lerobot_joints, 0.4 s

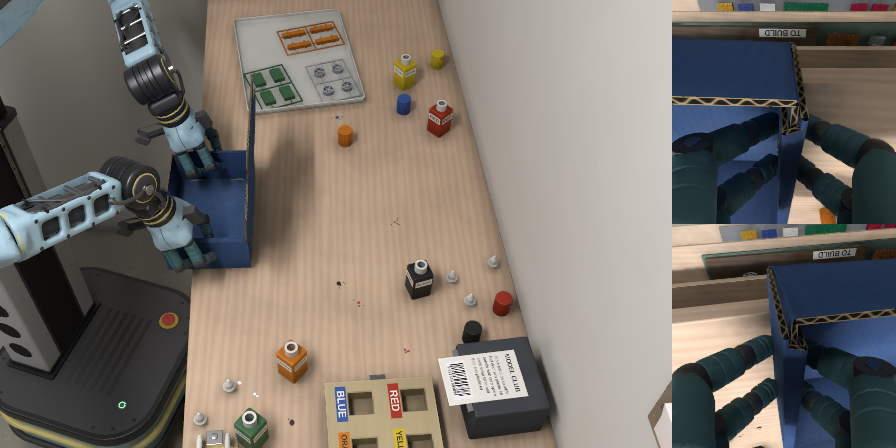R joints 41 39 -86 103 33 -55 -34, 402 -71 864, 28 24 -93, -34 93 14, 5, tips 19 -13 128, 19 9 127, -19 9 130, -19 -11 128. L joints -3 26 -50 112 -6 -84 -13, 331 126 857, 32 12 -94, -37 93 -1, 4, tips 19 11 127, 19 -9 126, -19 -9 128, -19 10 129. Torso joints 863. Base. Camera 869 -771 1903, -20 61 -77, 95 31 0
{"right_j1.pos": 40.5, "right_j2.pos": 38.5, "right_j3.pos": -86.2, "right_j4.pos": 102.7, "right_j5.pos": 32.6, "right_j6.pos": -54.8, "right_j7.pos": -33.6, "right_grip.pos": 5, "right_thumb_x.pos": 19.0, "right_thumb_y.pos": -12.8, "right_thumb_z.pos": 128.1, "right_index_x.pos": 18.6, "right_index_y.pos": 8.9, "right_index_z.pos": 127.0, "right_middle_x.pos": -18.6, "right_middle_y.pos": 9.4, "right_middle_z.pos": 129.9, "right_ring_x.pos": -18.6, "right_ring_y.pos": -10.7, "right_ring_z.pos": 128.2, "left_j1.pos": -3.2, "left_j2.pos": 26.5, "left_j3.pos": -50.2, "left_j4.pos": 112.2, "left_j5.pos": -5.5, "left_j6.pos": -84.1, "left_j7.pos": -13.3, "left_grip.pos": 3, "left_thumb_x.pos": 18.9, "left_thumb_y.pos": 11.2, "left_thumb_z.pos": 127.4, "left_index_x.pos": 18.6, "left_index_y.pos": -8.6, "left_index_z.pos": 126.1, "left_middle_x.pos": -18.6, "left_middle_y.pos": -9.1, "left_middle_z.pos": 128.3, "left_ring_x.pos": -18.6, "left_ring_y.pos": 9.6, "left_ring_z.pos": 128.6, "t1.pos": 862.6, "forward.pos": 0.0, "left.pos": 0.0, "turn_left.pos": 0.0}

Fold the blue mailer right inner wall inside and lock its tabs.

{"right_j1.pos": 40.6, "right_j2.pos": 35.9, "right_j3.pos": -87.1, "right_j4.pos": 102.2, "right_j5.pos": 28.5, "right_j6.pos": -59.9, "right_j7.pos": -31.1, "right_grip.pos": 0, "right_thumb_x.pos": 19.0, "right_thumb_y.pos": -1.9, "right_thumb_z.pos": 123.4, "right_index_x.pos": 18.6, "right_index_y.pos": -4.9, "right_index_z.pos": 119.5, "right_middle_x.pos": -18.6, "right_middle_y.pos": -19.2, "right_middle_z.pos": 111.4, "right_ring_x.pos": -18.6, "right_ring_y.pos": 10.2, "right_ring_z.pos": 116.4, "left_j1.pos": -3.2, "left_j2.pos": 26.4, "left_j3.pos": -50.2, "left_j4.pos": 111.7, "left_j5.pos": -5.5, "left_j6.pos": -83.9, "left_j7.pos": -13.3, "left_grip.pos": 0, "left_thumb_x.pos": 19.2, "left_thumb_y.pos": 1.3, "left_thumb_z.pos": 123.2, "left_index_x.pos": 17.6, "left_index_y.pos": 4.5, "left_index_z.pos": 120.0, "left_middle_x.pos": -18.6, "left_middle_y.pos": 17.8, "left_middle_z.pos": 110.8, "left_ring_x.pos": -18.6, "left_ring_y.pos": -19.4, "left_ring_z.pos": 107.6, "t1.pos": 862.4, "forward.pos": -0.1, "left.pos": -0.2, "turn_left.pos": 0.0}
